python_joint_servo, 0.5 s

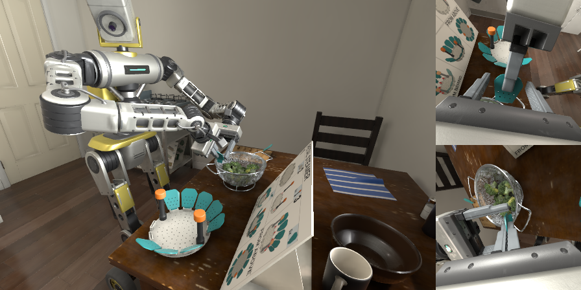R joints 73 31 -90 92 97 -47 53, 455 18 182, 2 64 -77, -2 -77 -64, 1. L joints 38 27 -42 92 84 -72 -54, 455 20 182, -2 -77 -64, -100 2 0, 76. Torso joints 464. Base. Camera 796 -573 484, -46 81 -37, 87 49 1
right.servo_j([1.272, 0.542, -1.576, 1.613, 1.701, -0.820, 0.932])
right.gripper.move(0.001)
left.servo_j([0.664, 0.473, -0.735, 1.598, 1.463, -1.263, -0.943])
left.gripper.move(0.076)
torso.move(0.464)
base.move(0.000, 0.000, 0.000)

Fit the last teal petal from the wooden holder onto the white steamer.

right.servo_j([1.264, 0.703, -1.544, 1.705, 1.719, -0.833, 0.922])
right.gripper.move(0.000)
left.servo_j([0.602, 0.601, -0.654, 1.685, 1.482, -1.236, -0.876])
